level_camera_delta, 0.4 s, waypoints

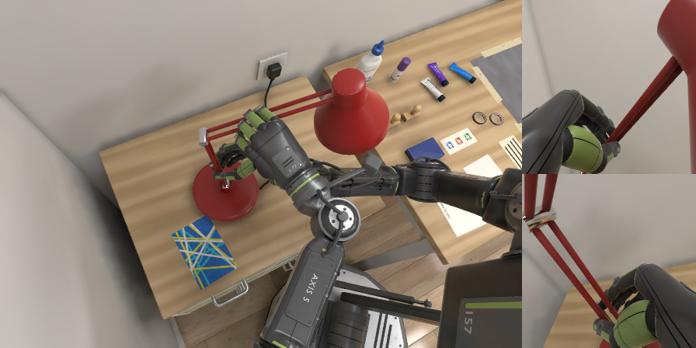R -17 759 295, -82 53 -22, -26 -1 97, 13, tips 19 32 123, 23 59 124, 5 62 124, -13 60 120, -28 62 109. L 57 553 313, -33 56 76, 57 76 -31, 0, tips 15 -39 123, 20 -55 125, 4 -51 123, -12 -51 121, -28 -53 110. Camera 1646, 10 93 35, 99 -11 0

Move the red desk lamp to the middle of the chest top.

R502505499502500500488t498536481i498483493m500493496r501496499l500500500 L501504493501500499500t503463479i500519491m500505498r501507496l500500500
